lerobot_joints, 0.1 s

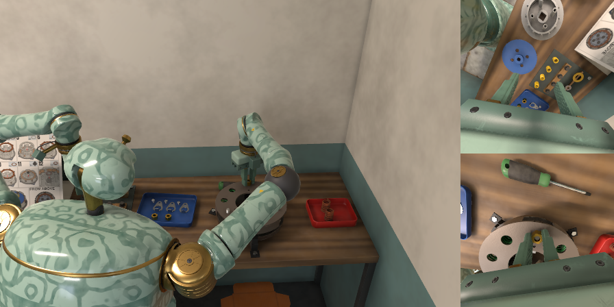R joints 128 34 -109 72 -106 109 -44, 637 -252 113, 0 0 -100, 69 -72 0, 18. L joints 139 53 -81 131 -98 127 -12, 359 200 205, 0 0 -100, 77 64 0, 66. Torso joints 169. Base. Camera -513 -494 991, 81 22 -55, 27 -96 2
{"right_j1.pos": 128.4, "right_j2.pos": 34.0, "right_j3.pos": -108.9, "right_j4.pos": 72.0, "right_j5.pos": -106.3, "right_j6.pos": 108.6, "right_j7.pos": -43.9, "right_grip.pos": 17, "left_j1.pos": 138.6, "left_j2.pos": 53.3, "left_j3.pos": -81.3, "left_j4.pos": 131.2, "left_j5.pos": -98.1, "left_j6.pos": 126.9, "left_j7.pos": -11.8, "left_grip.pos": 60, "t1.pos": 168.9, "forward.pos": 0.0, "left.pos": 0.0, "turn_left.pos": 0.0}

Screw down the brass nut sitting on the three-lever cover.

{"right_j1.pos": 127.3, "right_j2.pos": 34.2, "right_j3.pos": -107.0, "right_j4.pos": 72.0, "right_j5.pos": -108.2, "right_j6.pos": 110.0, "right_j7.pos": -14.7, "right_grip.pos": 0, "left_j1.pos": 138.6, "left_j2.pos": 53.4, "left_j3.pos": -81.3, "left_j4.pos": 131.2, "left_j5.pos": -98.1, "left_j6.pos": 126.9, "left_j7.pos": -11.9, "left_grip.pos": 60, "t1.pos": 168.8, "forward.pos": 0.0, "left.pos": 0.0, "turn_left.pos": 0.0}
